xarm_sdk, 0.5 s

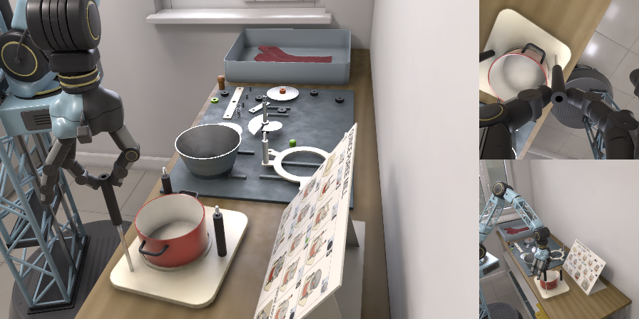R 298 -510 262, -3 -1 -100, -100 -7 4, 14, tips 0 -20 175, 30 95 176, 0 17 177, -30 94 176. Base. Camera 494 -1170 711, 6 83 -56, 99 -12 -7
arm.set_servo_cartesian([297.9, -510.3, 262.5, 178.0, -0.6, -85.8])
arm.set_gripper_position(79)
arm.move_thumb(0.0, -20.3, 175.3)
arm.move_index(30.3, 94.7, 176.3)
arm.move_middle(0.0, 17.2, 177.4)
arm.move_ring(-30.3, 94.2, 176.3)
base.move(0.0, 0.0, 0.0)

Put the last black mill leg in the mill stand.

arm.set_servo_cartesian([298.3, -509.1, 250.4, 178.0, -0.6, -85.8])
arm.set_gripper_position(0)
arm.move_thumb(0.0, -15.2, 173.4)
arm.move_index(30.3, 93.7, 176.3)
arm.move_middle(0.0, 9.2, 174.4)
arm.move_ring(-30.3, 94.6, 176.8)
base.move(-0.1, 0.0, 0.0)
